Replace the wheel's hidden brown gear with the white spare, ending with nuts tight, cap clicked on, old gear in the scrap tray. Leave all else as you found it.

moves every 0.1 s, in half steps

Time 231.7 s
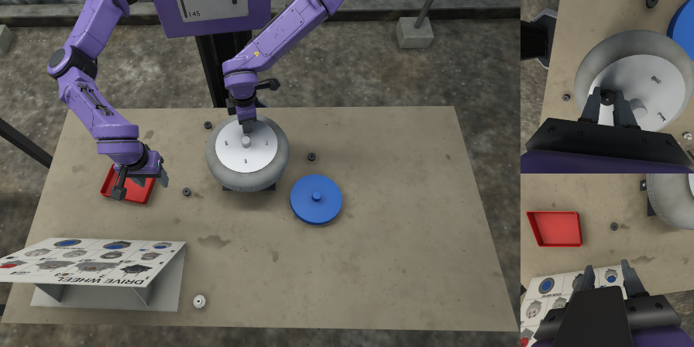C565 R426691333500600500600500498050e376655398 L485701381500600500532500405026e547605421

L503502503501348499500
L503502503503348500500
L503502503501350501500e440450522
L503502503501350501500
L503502503500350500500e435460525
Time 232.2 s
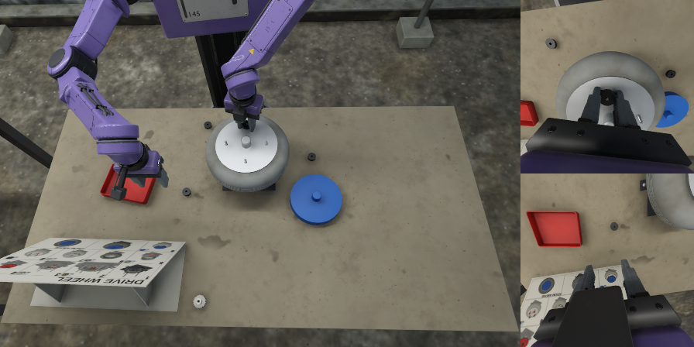C565 R426691333500600500600500498050e376655398 L485701381500600500598500480026e536595425

L502502504500350500500
L502502504501350499500
L502502504501350501500
L502502504501348501500e426476525
L500502503500348500500
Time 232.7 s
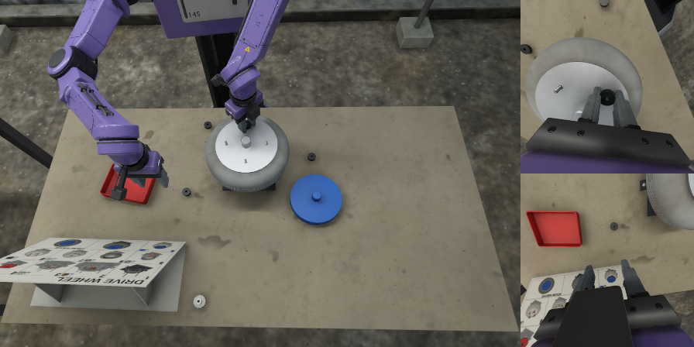C565 R426691333500600500600500498050e376655398 L485701381500600500567500575026e521588431

L500502503500350500500
L500502503500350500500e428490526
L501502501500358500500
L501496501500396500500
L500492500
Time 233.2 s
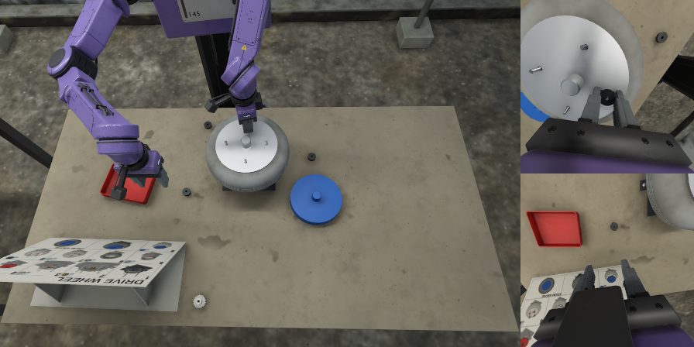C565 R426691333500600500600500498050e376655398 L485701381500600500474500597026e508586436

L500490500500478500500
hold
hold
hold
hold
R513500506 L500484500
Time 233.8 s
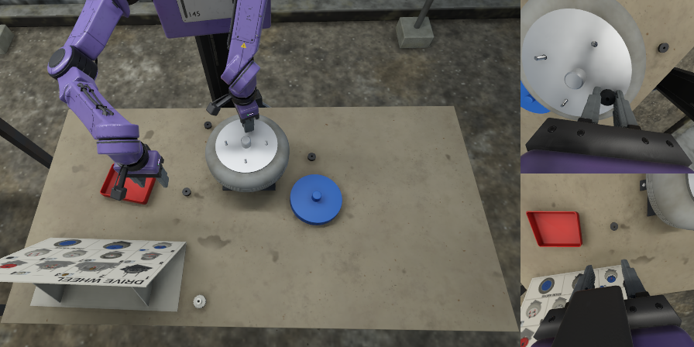C565 R426691333500600500600500498050e376655398 L485699381500600500465500594026e506585437

R529500515e510506498 L501468501
R557500532e518508495 L507452504500504500500
R577500546 L515448508500510500500
R596500557 L529462515501518501500
R608500562 L545484522501528501500
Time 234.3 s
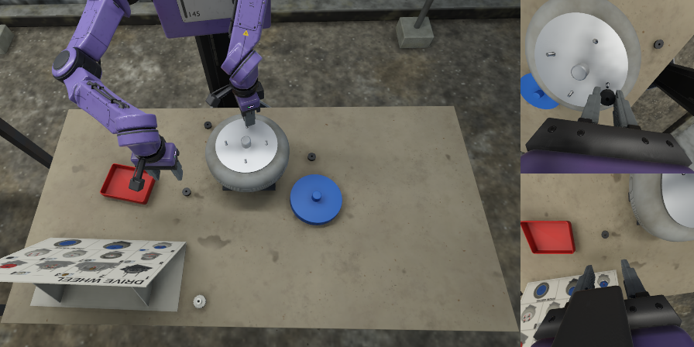C565 R435691338500600500600500498050e379656397 L487692382500600499467501595026e510581442

R613500566e547496486 L559506527500536500500
R617500568e555498487 L570518530500542500500
R615500569e560498487 L574526534501546499500
R615500569e565494488 L577530537501548499500
R615500569e572492489 L577534537500548500500
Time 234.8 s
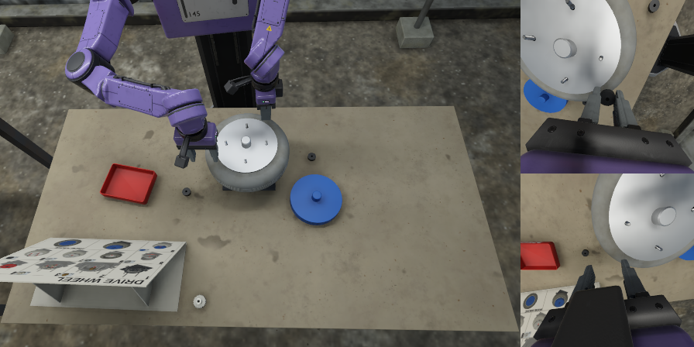C565 R460691352500600500600500498050e390655394 L500694388500600500497500600026e521579443

R615498566e576494493 L578540536500546500500
R608498562 L578554536500546500500
R598498556 L576570536500546500500
R576500544 L568590532499542499500
R554500533 L558608528499538499500e526546438
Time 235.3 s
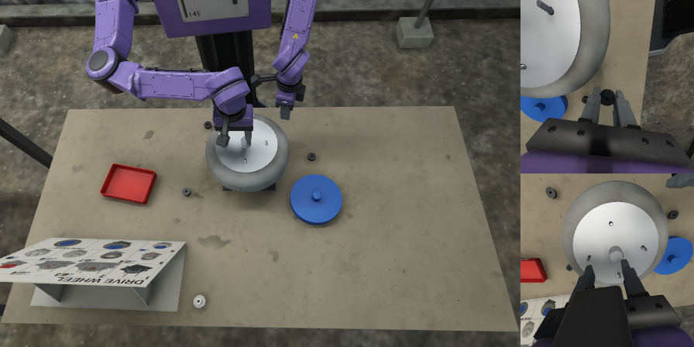C565 R481691364500600500600500498050e404653393 L516706395499600500529500596026e532582440

R531500520 L551620524500532497500
L545624522500528500500
L536620517500522500500
L526612513500516500500
L515590508499510499500
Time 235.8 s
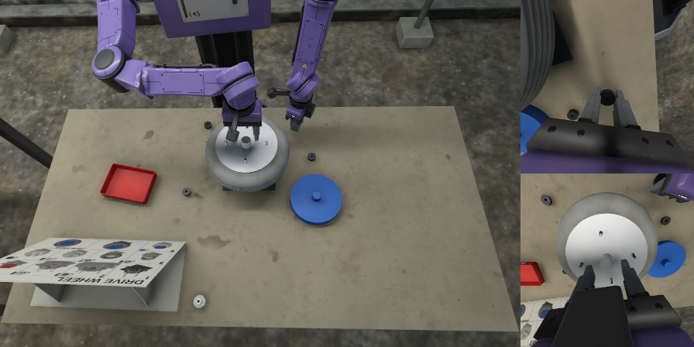C565 R485691367500600500600500498050e407652394 L525730399499600501547500588026e534596424

L506566503
L501538501
L500518500499500499514
R500500500
hold
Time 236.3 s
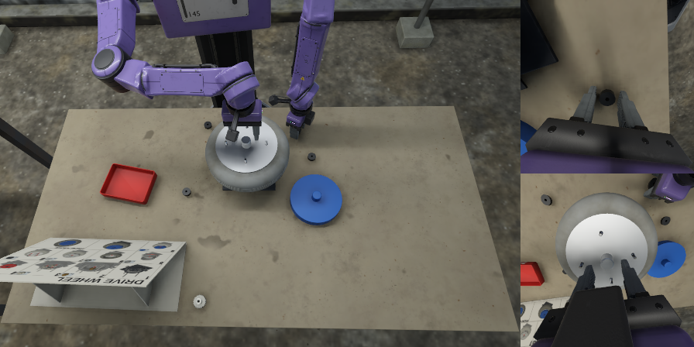C565 R485691367500600500600500498050e407652394 L526739400500600500549500587039e531602418

hold
L500496500
L500484500
L500468500
L499458501
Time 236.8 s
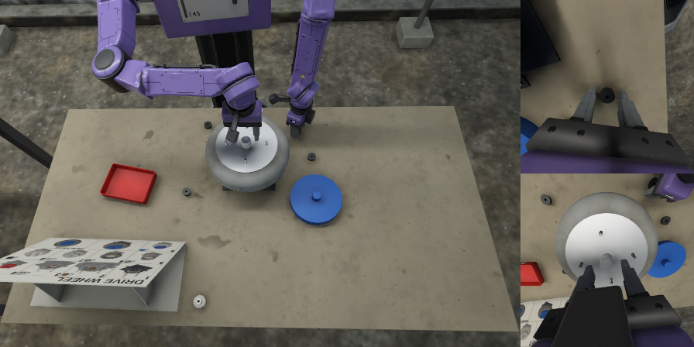C565 R485691367500600500600500498050e407652394 L526736400500600500549500587040e531601419

L499458501
L500470500
L500484500
hold
hold
hold
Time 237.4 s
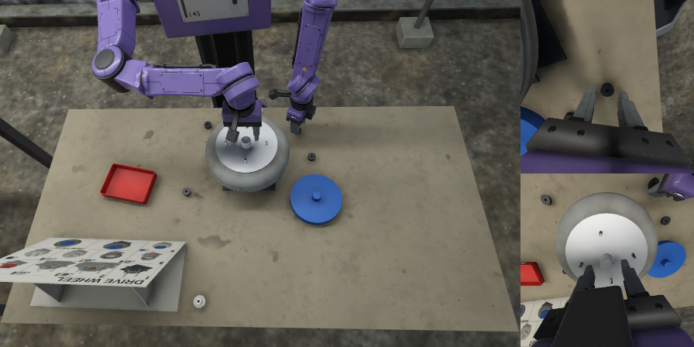C565 R485691367500600500600500498050e407652394 L526731400500600500549500587040e532596423

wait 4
R500510500
R500522500
R497538500e499530504
R497546500e497536506
R497544500
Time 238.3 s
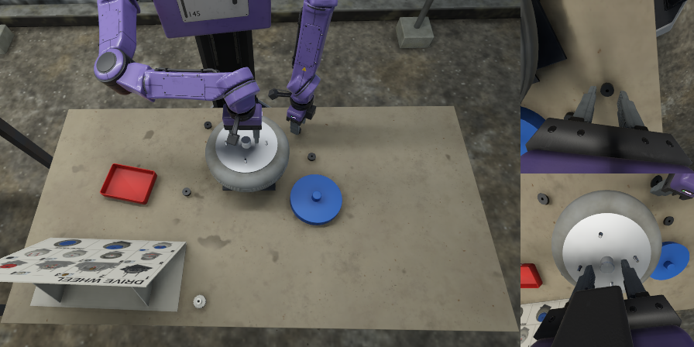C565 R485696367500600500600500498050e407656394 L526731400500600500549500587040e532596423

R500536500
R500522500
hold
hold
R500500500500500500460
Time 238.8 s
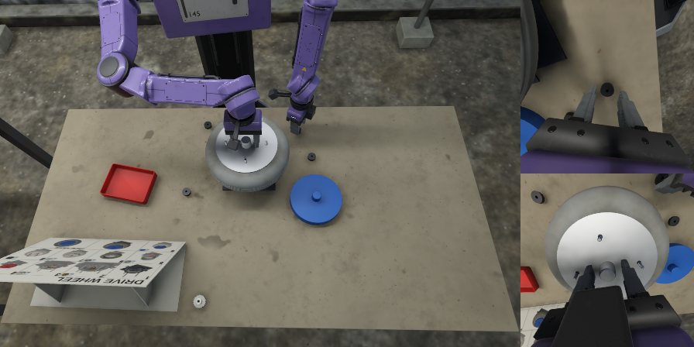C565 R485701367500600500600500498050e407659395 L526731400500600500549500587040e532596423

R500500500500500500460
R500500500500500500460
R500500500500500500490
R500498500500500500490
R500490500500500500490
R500478500
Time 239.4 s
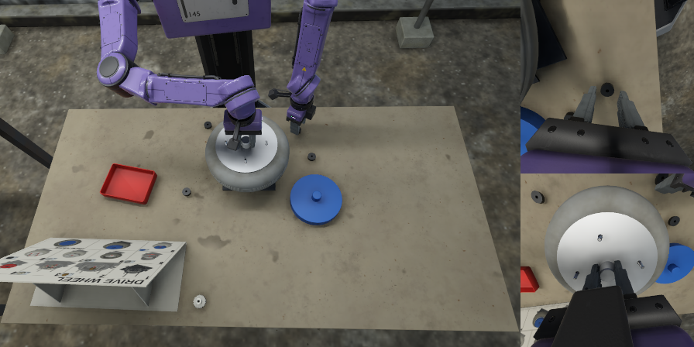C565 R485700367500600500600500498027e407658395 L526731400500600500549500587040e532596423

R500460500
R499448501e503470494
R500448503e504474496
R500458503
R500474500
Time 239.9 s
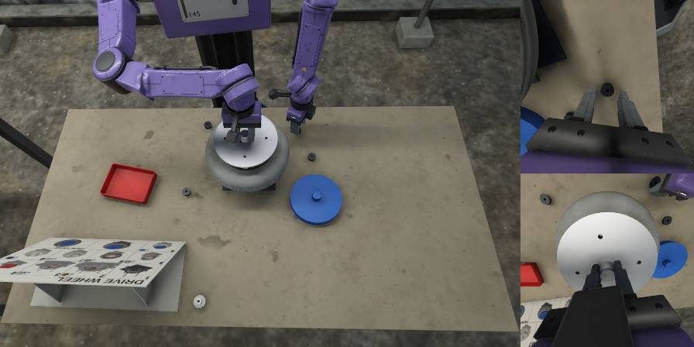C565 R485692367500600500600500498027e407654394 L526731400500600500549500587040e532596423

hold
hold
hold
hold
R483498507 L500482500500500500536
R465498512 L499458499
